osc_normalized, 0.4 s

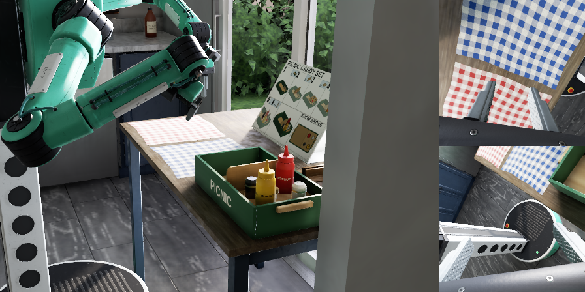R 219 -466 292, 10 74 -66, 62 -57 -54, 110. L 486 -49 189, -1 1 -100, -100 -10 0, 45. Base. Camera -270 -1671 630, 44 84 -33, 89 -46 1

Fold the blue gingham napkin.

[0.000, 0.000, 0.000, 0.000, 0.000, 0.000, -1.00, 0.020, 0.135, -0.174, -0.001, 0.005, -0.275, 0.18, 0.000, 0.000, 0.000]
